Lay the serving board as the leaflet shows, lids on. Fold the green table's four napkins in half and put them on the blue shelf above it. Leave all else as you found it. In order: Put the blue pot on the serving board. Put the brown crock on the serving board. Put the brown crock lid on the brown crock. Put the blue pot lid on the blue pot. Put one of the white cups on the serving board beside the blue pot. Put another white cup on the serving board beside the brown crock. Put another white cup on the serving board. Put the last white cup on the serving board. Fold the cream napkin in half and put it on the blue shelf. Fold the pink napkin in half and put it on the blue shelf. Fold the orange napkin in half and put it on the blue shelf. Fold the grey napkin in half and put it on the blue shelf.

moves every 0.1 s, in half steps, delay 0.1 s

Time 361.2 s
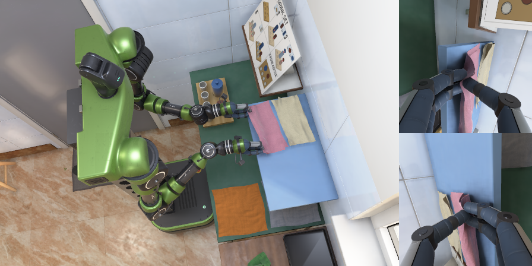C567 R523867378583556508445583495000t500497641i512506644m488507645e403868318 L512868425586550511549413507000t500504641i512494644m488493645e377867452

Rt500483504i500513502m500512502 L498492500t500516505i500488502m500488502
R496492499t500487504i500510502m500509502 L496492499t500512504i500491502m500491502
R494494501t500491502i500508501m500508501 L494494499t500508501i500492501m500492501
R490494500i500505500m500505500 L492494498i500496500m500496500
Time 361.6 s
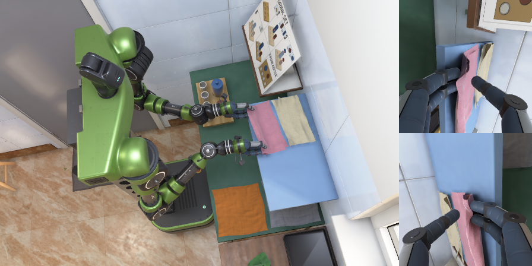C567 R523866378583556508445583495018t500482645i512517646m488516646e403868318 L512867425586550511549413507018t500518646i512483646m488483647e377867451

R484496498t500497500 L486496497t500503499i500496500m500497500
R479496495i500502500 L482498496i500498500m500498500
R471498494 L474500496t500501500
R464500494 L468500495500500502500
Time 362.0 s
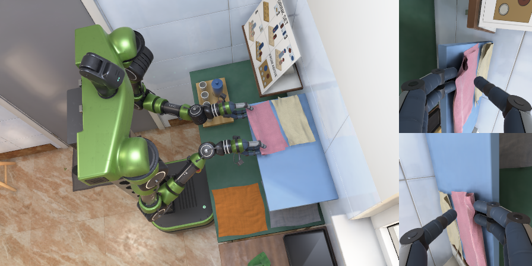C567 R521866377583556508445583495025t500478646i512521646m488521646e402868317 L510867425586550511549413507025t500522645i512479647m488480647e376867452

R457502492500500502500 L461500493499500506500
R450502493499500504500 L459498493498500510500
R446500492499500512500 L457494492498500518500
R444496492498500518500 L456490494498498528500
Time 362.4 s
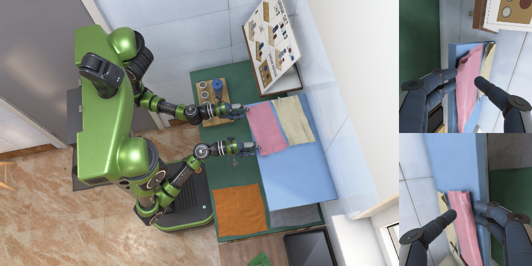C567 R515866376582557508444582494026t500478646i512521646m488521646e399866313 L505867424584552511552415508026t500522646i512479647m488479647e373865455

R449486491498502526500 L460484495496500536500
R455482492497502530500 L466480495495500540500
R468484495498500526500 L477482493495502532500
hold
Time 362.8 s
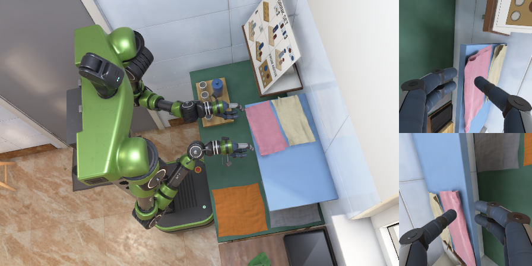C567 R507865375574567507434575494026t500478646i512521646m488521646e398865309 L499865423574566510566425510026t500522646i512479647m488479647e373865457

L493496496
hold
hold
hold
